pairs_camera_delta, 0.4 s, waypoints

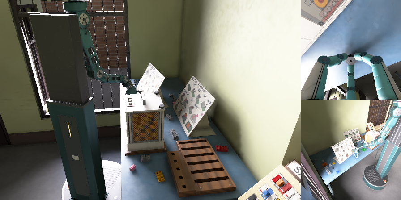R -157 28 1715, 0 89 45, -81 26 -52, 22, tips 0 -19 152, 16 9 152, -17 10 152. Base. Camera 1565, -1 -90 -44

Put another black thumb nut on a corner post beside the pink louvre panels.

position x=+10 y=-46 z=-27 rotation rx=+0.0 ry=+1.8 rz=+0.9 grip=-15 thumb thumb_x=+0 thumb_y=+11 thumb_z=-5 index index_x=-13 index_y=-7 index_z=-6 middle middle_x=+13 middle_y=-8 middle_z=-7
